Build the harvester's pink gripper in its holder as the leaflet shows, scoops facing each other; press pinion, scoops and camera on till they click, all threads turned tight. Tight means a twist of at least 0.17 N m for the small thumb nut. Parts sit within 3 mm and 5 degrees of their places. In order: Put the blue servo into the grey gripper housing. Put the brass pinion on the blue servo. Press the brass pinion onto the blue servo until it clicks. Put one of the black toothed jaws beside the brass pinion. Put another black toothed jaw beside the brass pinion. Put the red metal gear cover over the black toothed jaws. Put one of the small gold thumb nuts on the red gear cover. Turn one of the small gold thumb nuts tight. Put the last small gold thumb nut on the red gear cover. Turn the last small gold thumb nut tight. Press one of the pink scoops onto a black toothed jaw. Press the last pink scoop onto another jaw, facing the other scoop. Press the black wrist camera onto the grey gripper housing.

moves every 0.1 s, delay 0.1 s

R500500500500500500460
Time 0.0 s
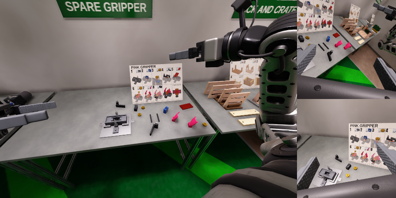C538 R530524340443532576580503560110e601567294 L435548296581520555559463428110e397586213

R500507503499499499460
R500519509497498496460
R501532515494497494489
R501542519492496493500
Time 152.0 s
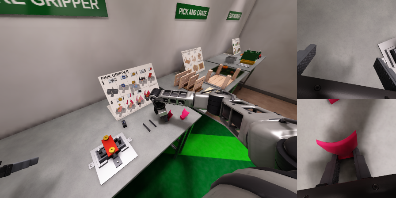C538 R531631358537593504510500401025e569562317 L394591278494581558600500510110e391574179

hold
R497486499499497500500
R494474498498493501500
R490474497496488502500
R488483496494484503500
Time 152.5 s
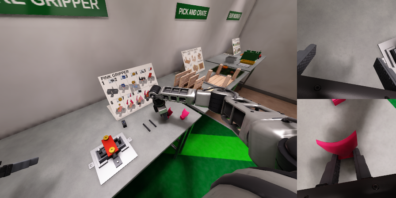C538 R529624358536593505517499401025e570560318 L394591278494581559600500510110e391574179

R486489495494482503500
R486491495494482503500
R486494495494482503500
R486495495495482503500
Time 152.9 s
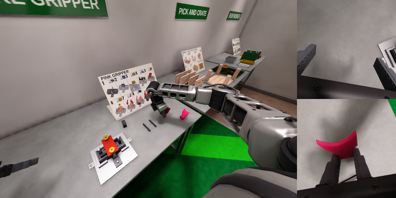C538 R523619356530595505542491410025e570557319 L394591278494581558600500510110e391574179

R485496495495482504500
R485496495495482504500
R486496495495483503500
R487496494495482503500
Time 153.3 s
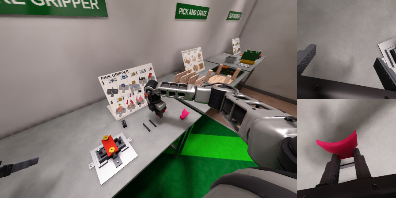C538 R516617353524597505567487427025e568556320 L394591278494581558600500510110e391574179

R487496494495482503500
R486496494495482503500
R486495494496482503500
R486495494496482504500
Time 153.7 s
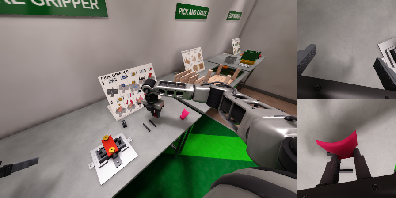C538 R511616351519598504583486446025e567556320 L394591278494581558600500510110e391574179

R487496493496482504500
R487496493496482503500
R487496493497481503500
R487496493497481504500
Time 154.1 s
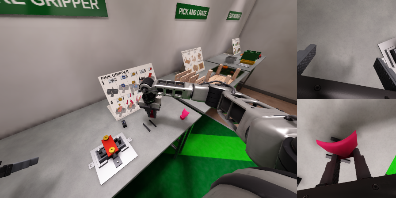C538 R506614348513599503595488471025e566555321 L394591278494581558600500510110e391574179

R487496493497482504500
R487496493497482504500
R487496493497482504500
R487495493498482504500
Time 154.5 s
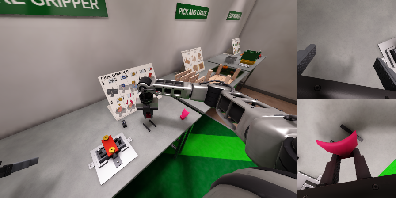C538 R500612345507600501600493499025e565555321 L394591278494581558600500510110e391574179

R487495493498481504500
R488495492498481503500e496495502
R488496492498482503500
R488496492499482504500
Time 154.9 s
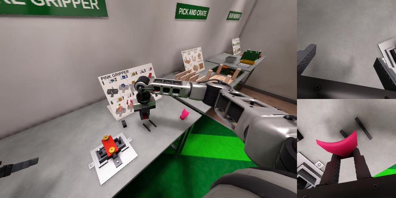C538 R495610342502600499596499526025e563554321 L394591278494581559600500510110e391574179

R488496492499481505500
R488495492499481504500
R489495492499482504500
R489496492499482504500
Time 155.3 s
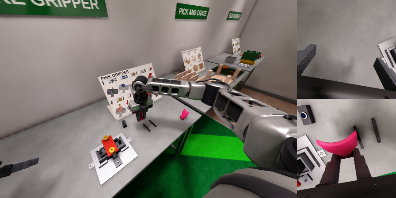C538 R490609338496600497585505552025e562554322 L394591278494581558600500510110e391574179

R489496492499482504500
R488495491500481505500
R489495491500481505500
R489496491500482504500
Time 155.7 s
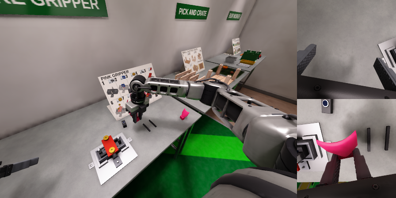C538 R485607334491599495567510573025e561554322 L394591278494581558600500510110e391574179

R489496491500482504500
R489495491500482505500
R490495491500482505500
R490495491501482505500
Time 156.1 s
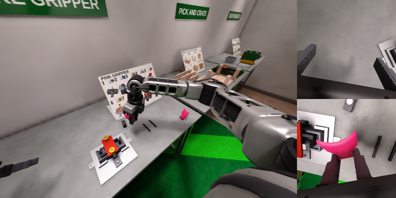C538 R480605331486599492545514588025e559554322 L394591278494581558600500510110e391574179

R490495490501482505500
R490495490501482505500
R490496491501481506500
R491496491501481506500
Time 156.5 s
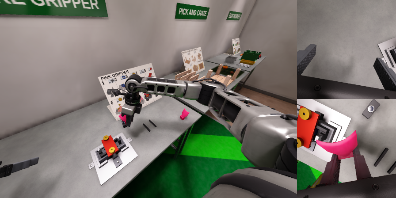C538 R476603326482598489518515597025e558554322 L394591278494581558600500510110e391574179

R491496490502482505500
R491495489502482505500
R491495490502482506500
R491496490502482506500
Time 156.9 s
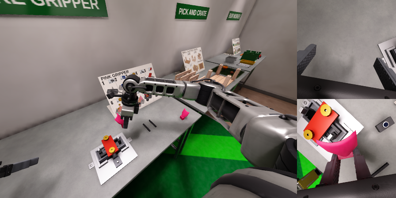C538 R472601322477596486489512599025e556554323 L394591278494581558600500510110e391574179

R491497490502482506500
R491497490502482506500
R492498490502482506500
R492500489502483506500
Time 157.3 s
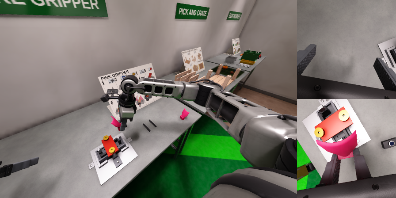C538 R468599318473595482463507592025e555555322 L394591278494581558600500510110e391574179

R492505489502483506500
R492510490502483505500
R495518494501488503500
R498523497501495502500
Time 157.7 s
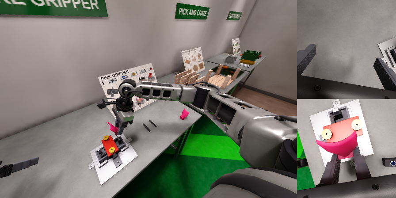C538 R465602314471593478441501580025e553557322 L394591278494581558600500510110e391574179

R500517499500499501500
R500506500
hold
hold
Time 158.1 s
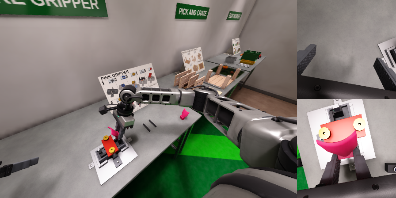C538 R465608313470593477439500579025e553560321 L394591278494581558600500510110e391574179

R499502500500499500500
R499505500500497500500
R499507500
R500506500
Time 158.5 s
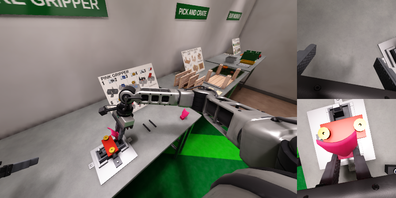C538 R464609313471593476437500578025e552560321 L394591278494581558600500510110e391574179

R500504500
hold
hold
hold
R500504500
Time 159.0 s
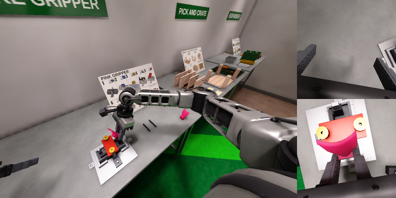C538 R464611313471593476437500577025e552561320 L394591278494581558600500510110e391574179

R500509500
R500512500
R500512500
R500513500
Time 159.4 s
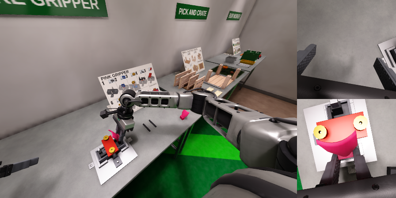C538 R464613313471592476437500577025e552562320 L394591278494581559600500510110e391574179

R500515500
R499515500
R500514500
R500508500
R501501501
